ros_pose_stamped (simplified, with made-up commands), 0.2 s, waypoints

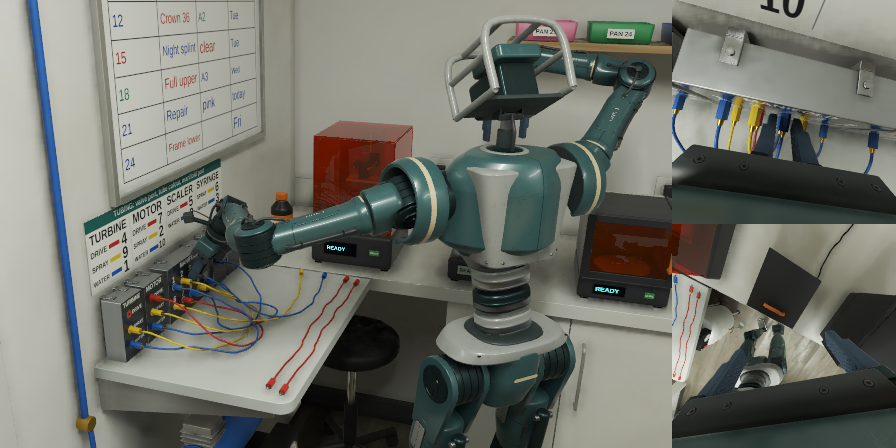R 334 -250 427, 0 0 -100, 0 -100 0, 110. L 487 569 100, 34 38 -86, 74 -67 -1, 20. Base. Camera -1064 913 773, 85 -41 -33, -42 -91 2
right_pose: {position: {x: 0.3338, y: -0.2498, z: 0.4275}, orientation: {x: -1.000, y: 0.001, z: 0.000, w: 0.000}}
right_gripper: {position: 0.1100}
left_pose: {position: {x: 0.4869, y: 0.5686, z: 0.0997}, orientation: {x: -0.882, y: -0.389, z: -0.241, w: 0.111}}
left_gripper: {position: 0.0205}
base: {forward: 0.0000, left: 0.0000, turn_left: 0.000}

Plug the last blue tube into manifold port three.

right_pose: {position: {x: 0.3337, y: -0.2498, z: 0.4275}, orientation: {x: -1.000, y: 0.001, z: 0.000, w: 0.000}}
left_pose: {position: {x: 0.4867, y: 0.5681, z: 0.0999}, orientation: {x: -0.883, y: -0.389, z: -0.239, w: 0.111}}
left_gripper: {position: 0.0233}
base: {forward: 0.0001, left: 0.0001, turn_left: 0.000}
